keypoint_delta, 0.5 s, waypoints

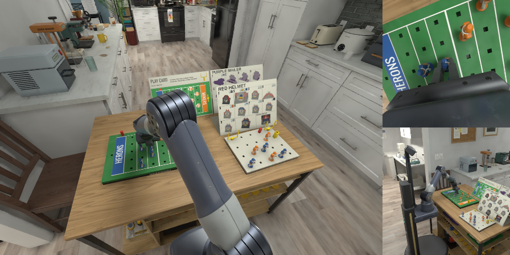R -221 661 566, -9 94 34, 97 1 24, 14. Base. Head -14 44. Camera 726, 0 69 72, 100 0 0

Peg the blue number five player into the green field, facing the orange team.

R500503499485498499515498506
